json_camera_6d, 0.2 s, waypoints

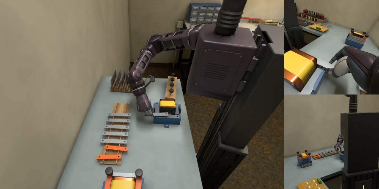R 52 96 788, 46 69 56, -2 64 -77, 8, tips 12 25 104, 13 52 105, 6 38 52, -9 35 47, -18 35 43. Base. Camera 662, 1 -75 -66
{"arm": {"position": [0.052, 0.096, 0.788], "rotation": [0.886, -0.348, -0.307, -0.016, 0.638, -0.770], "gripper": 0.008, "thumb": [0.012, 0.025, 0.104], "index": [0.013, 0.052, 0.105], "middle": [0.006, 0.038, 0.052], "ring": [-0.009, 0.035, 0.047], "little": [-0.018, 0.035, 0.043]}, "base": [0.000, 0.000, 0.000]}

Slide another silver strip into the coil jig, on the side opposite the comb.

{"arm": {"position": [0.053, 0.101, 0.796], "rotation": [0.884, -0.351, -0.308, -0.014, 0.639, -0.769], "gripper": 0.000, "thumb": [0.012, 0.029, 0.103], "index": [0.013, 0.048, 0.104], "middle": [0.006, 0.038, 0.053], "ring": [-0.009, 0.035, 0.047], "little": [-0.018, 0.035, 0.043]}, "base": [0.000, 0.000, 0.000]}
